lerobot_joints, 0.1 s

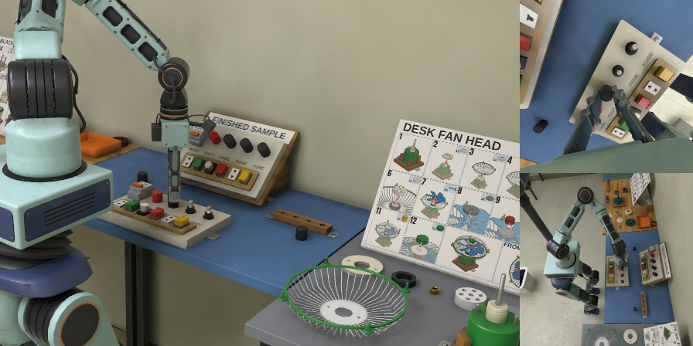R joints -50 53 -58 126 71 46 169, 413 9 62, 0 0 -100, -71 -70 0, 24. Torso joints 401. Base. Camera -805 -987 704, 79 50 -35, 54 -84 5
{"j1.pos": -49.9, "j2.pos": 53.1, "j3.pos": -57.8, "j4.pos": 125.8, "j5.pos": 70.6, "j6.pos": 45.6, "j7.pos": 168.5, "grip.pos": 18, "t1.pos": 400.9, "forward.pos": 0.0, "left.pos": 0.0, "turn_left.pos": 0.0}

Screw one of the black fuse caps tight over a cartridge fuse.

{"j1.pos": -49.9, "j2.pos": 53.2, "j3.pos": -57.7, "j4.pos": 125.7, "j5.pos": 70.7, "j6.pos": 45.6, "j7.pos": 168.5, "grip.pos": 29, "t1.pos": 400.8, "forward.pos": 0.0, "left.pos": 0.0, "turn_left.pos": 0.0}
